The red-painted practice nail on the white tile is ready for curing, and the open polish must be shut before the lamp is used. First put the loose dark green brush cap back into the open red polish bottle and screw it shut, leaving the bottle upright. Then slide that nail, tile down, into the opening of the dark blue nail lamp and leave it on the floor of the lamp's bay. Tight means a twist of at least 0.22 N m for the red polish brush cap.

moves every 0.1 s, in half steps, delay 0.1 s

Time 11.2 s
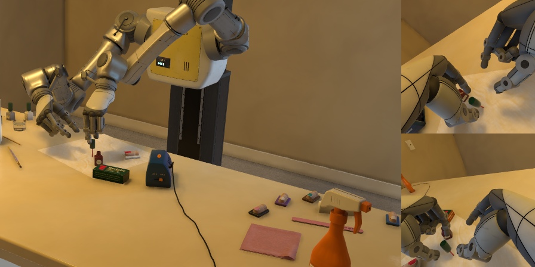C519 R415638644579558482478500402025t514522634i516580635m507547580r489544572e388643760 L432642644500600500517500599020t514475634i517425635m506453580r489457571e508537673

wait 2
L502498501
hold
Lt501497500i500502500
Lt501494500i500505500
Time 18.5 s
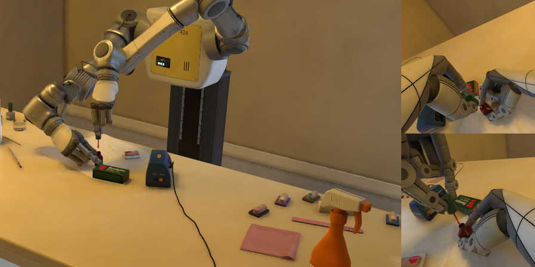C519 R438652629579559515518500402009t516533634i517570636m507547580r489544572e403624734 L439631629500600500493500600002t516463634i518437635m507451568r489454560e511532674

Rt501514495i502486495m500500496r500500497
Rt501516495i502484495r500500497
Rt501516495m500500497r500500497
Rt501516495m500500497r500500497
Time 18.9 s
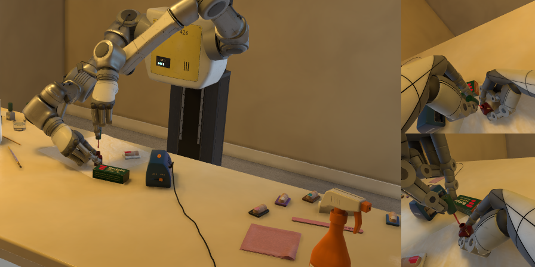C519 R438652629579559515518500402007t516534634i517568635m507547577r489544569e403624734 L439631629500600500493500600002t516463634i518437635m507451568r489454560e511532674

Rt501516495m500500497r500500497
Rt501516495m500500497r500500497
Rt501516495m500500497r500501497
Rt501516495m500500497r500501497
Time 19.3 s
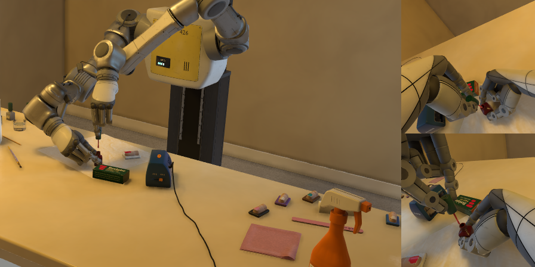C519 R438652629579559515518500402007t516534634i517568635m507547573r489544565e403624734 L439631629500600500493500600002t516463634i518437635m507451568r489454560e511532674

Rt501516495m500500497r500501497
Rt501516495m500500497
Rt501516495m500501497r500501498
Rt501516495
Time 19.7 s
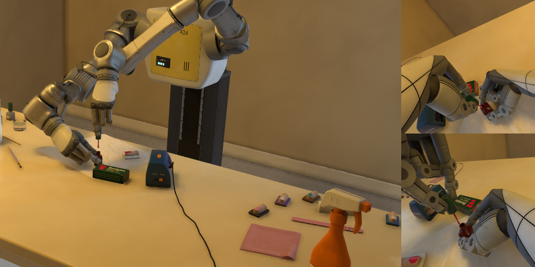C519 R438652629579559515518500402007t516534634i517568635m507548569r489545562e403624734 L439631629500600500493500600002t516463634i518437635m507451568r489454560e511532674

Rt501516495r500502499
Rt501516495
Rt501516495
Rt501516495
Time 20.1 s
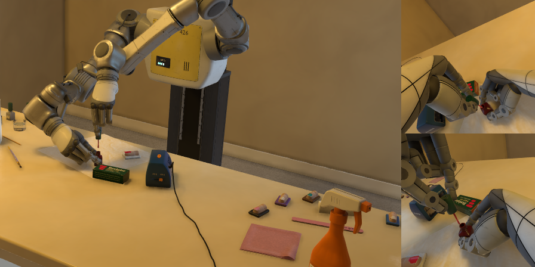C519 R438652629579559515518500402008t516534634i517568635m507548568r489547560e403624734 L439631629500600500493500600002t516463634i518437635m507451568r489454560e511532674

Rt501516495 L502502501496500501500
Rt500516495 L502504499494500500500
Rt500516495 L501506498494500498500
Rt500516495 L500508500496500499500
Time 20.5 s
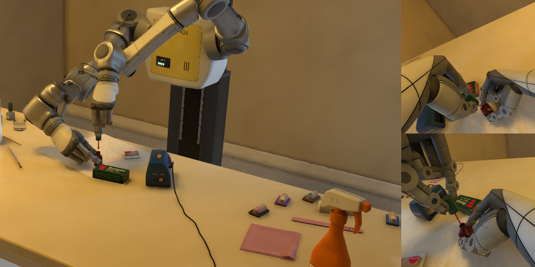C519 R438652629579559515518500402008t516534634i517568635m507548568r489547560e403624734 L439632628501600497493503600002t516463634i518437635m507451568r489454560e511533674

Rt500516495 L499514502
Rt500516495 L501518502
Rt500516495 L501520502
Rt500516495 L501522502e497530489
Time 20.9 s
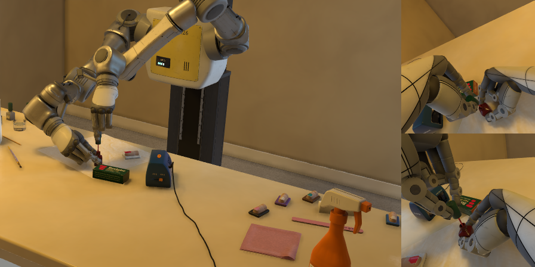C519 R438652629579559515518500402008t516534634i517568635m507548568r489547560e403624734 L439635628501600496493504600002t516463634i518437635m507451568r489454560e510535673

Rt500516495 L501522502e503536484
Rt500516495 L502520501e502532486
Rt500516495 L501518502
Rt500516495 L499514504
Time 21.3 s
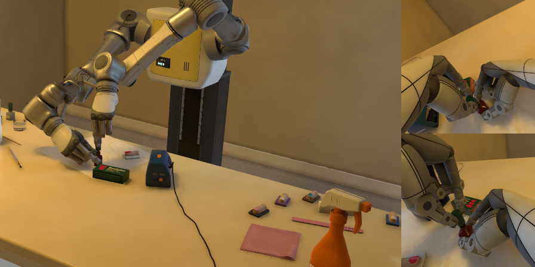C519 R438652629579559515518500402008t516534634i517568635m507548568r489547560e403624734 L439640628501600496493504600002t516463634i518437635m507451568r489454560e511540671

Rt500516495
Rt500516495
Rt500516495
Rt500516495 L502500501
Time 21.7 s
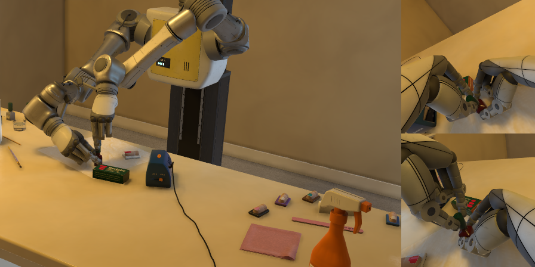C519 R438652629579559515518500402008t516534634i517568635m507548568r489547560e403624734 L439641628501600496493504600002t516463634i518437636m507451568r489454560e510541671

Rt500516495
Rt500516495
Rt500516495
Rt500516495
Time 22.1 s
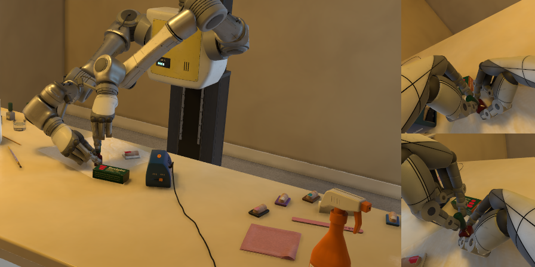C519 R438652629579559515518500402008t516534634i517568635m507548568r489547560e403624734 L439641628501600496493504600002t516463634i518437636m507451568r489454560e510541671

Rt500516495 L501500502500504500500
Rt500516495 L501500502500522500500
Rt500516495 L501500502498544501500
Rt500516495 L502500501499572502500
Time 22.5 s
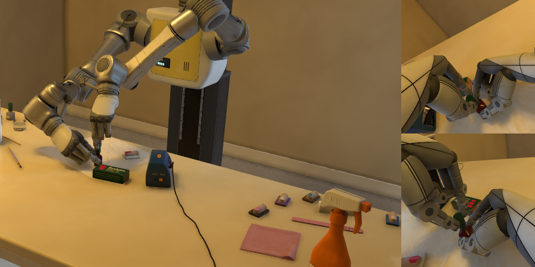C519 R438652629579559515518500402008t516534634i517568635m507548568r489547560e403624734 L439641628501600496503504600002t516462634i518437636m507451568r489454560e512541670

Rt500516495 L501500502500596500500e592526469
Rt500516495 L502500501500608500500
Rt500516495 L502500501499610502500
R501498502500498500500t500516495 L501502502501610502500
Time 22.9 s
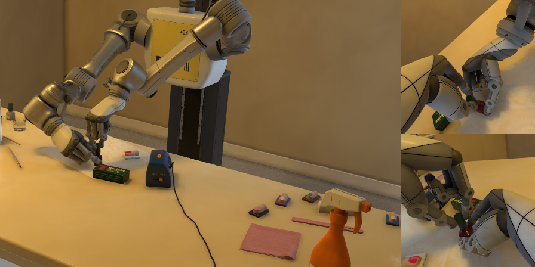C519 R438652629579559514518500402008t516534634i517568635m507548568r489547560e403624734 L439641628499600496564504577002t516462634i518437636m507451568r489454560e528544665

Rt500516495 L499502502501610502500
Rt500516495 L496500501501610504500e425474522
R499498504t499517495 L496496501499610504500e429518507
Rt499516495 L501500504500610500500e454572485
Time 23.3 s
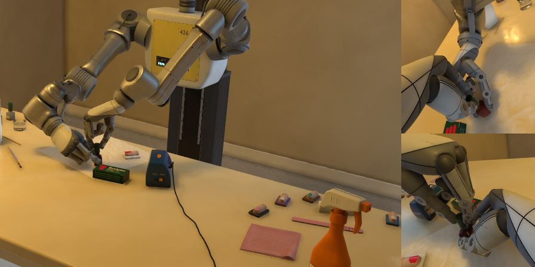C519 R437652629579559515519500402008t516534634i517568635m507548568r489547560e403623733 L438641628495600498599505510002t516462634i518437636m507451568r489454560e526539667

Rt499516495 L505500504501610498500e460612474
Rt499516495 L505500504502606499500e454640478
Rt499517495 L506502502502600499500
Rt499516495 L506502502502580499500
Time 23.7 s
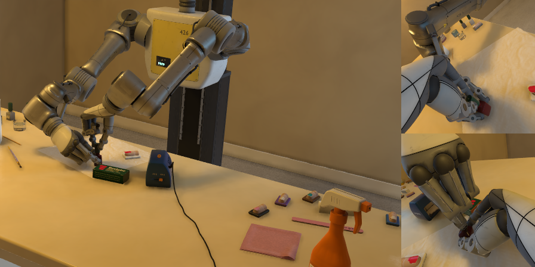C519 R437652629579559515519500402008t516534634i517568635m507548568r489547560e403623733 L438641628495600501578505438002t516462634i518437636m507451568r489454560e518556664

Rt499517495 L503502503501558498500
Rt499516495 L501502504501540498500e423624534
Rt499516495 L502500509501524498500e446596528
R501498504t499514495i503484495 Le475552516
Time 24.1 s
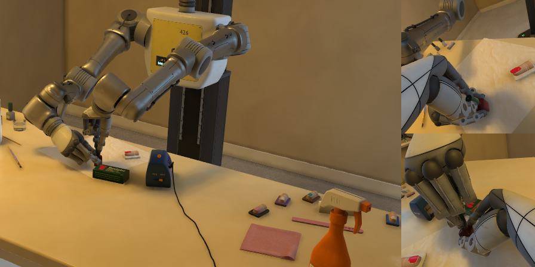C519 R438652629579559515519500402007t516535634i516569635m507548568r489547560e403623733 L438641627497600504549505413002t517462634i518436636m507451568r489454560e503578667

Rt499515495i503484495
Rt499515495
Rt498515495
Rt498515495 L504500509
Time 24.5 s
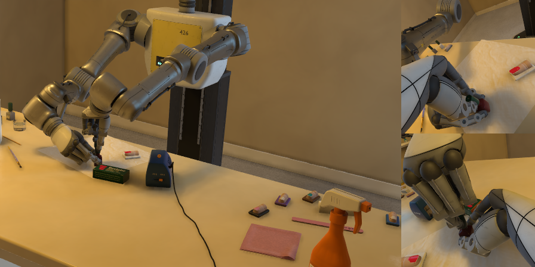C519 R437652629579559515519500402007t516535634i517569635m507548568r489547560e403623733 L438641628497600504547505412002t517462634i518437636m507451568r489454560e500583669

Rt498515495
Rt498515495
Rt498516495i502483495 Lt504486496i502516494
Rt500526490i504473489m500500501r500499501 Lt502494499i501507498
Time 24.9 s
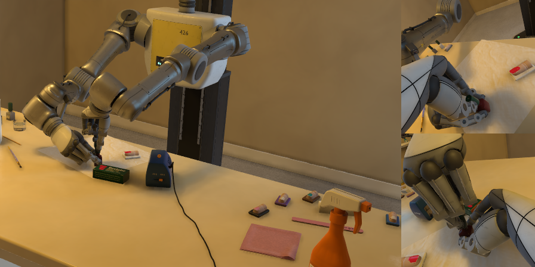C519 R437652629579559515519500402007t516535634i517569635m507548568r489547560e403623733 L438641628497600504547505412002t517462634i518437636m507451568r489454560e499583669

Rt502533486i506467485r500499500 Lt500501500i501500500
R501500502t501533485i506466484 Li500499500
R501502502t501533485m500500499r500500499 Li500499500
Rt501533485 L507502506498488499500t500500499i499499500e525478486
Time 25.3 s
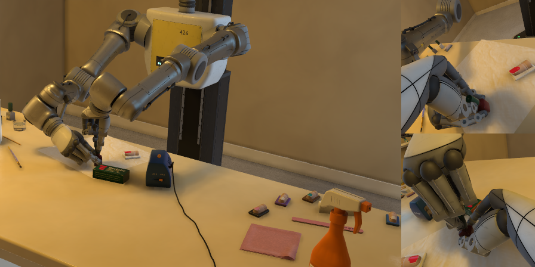C519 R437652629579559515519500402006t516536634i517568635m507548568r489546560e403623733 L438641628497600504547505412005t516464634i518435636m507451568r489454560e499584669

Rt502533485 L504500507498474499500t500501500i500498500e550446473
Rt501533485i504466484 L502492509496464499500t499505500i499494500m500500502r500501502
R501502504t501533485 L502494507496444499500t499506500m500499504r500502505
Rt501533485 L499494504498420499500t499506500i499497500m500501507r500501506
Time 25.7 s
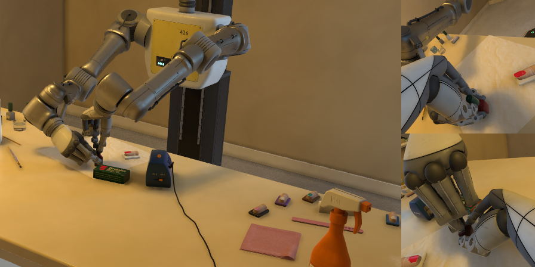C519 R438652629579559515519500402006t516536634i518568635m507548567r489546560e403623733 L438642628498600502564502423010t516467634i517431636m507451569r489454561e508573665

R501504504t502533485 L501494502498402499500t500503500m500503506r500501506
Rt502532485 L501496502499392498500t500499500m500501506r500501506
Rt502532485 L499496502499388498500m500500505
Rt502532485 L500498500500390500500
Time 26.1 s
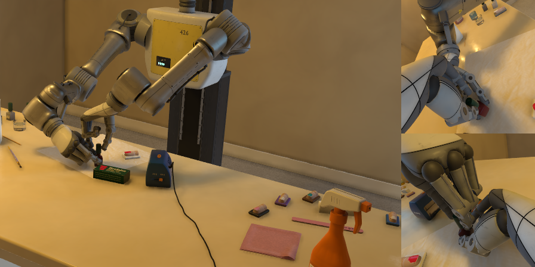C519 R438652629579559515519500402006t516536633i518568635m507548567r489546560e403623733 L438641629500600500598500482013t515470634i516429636m507453577r489456569e526555662

R499504504t502532485 L502500499500404500500r500500501
Rt502532485 L505500497500424500500m500500501
Rt502532486 L502500499498440499500m500500501
Rt502532486 L499498498498446499500
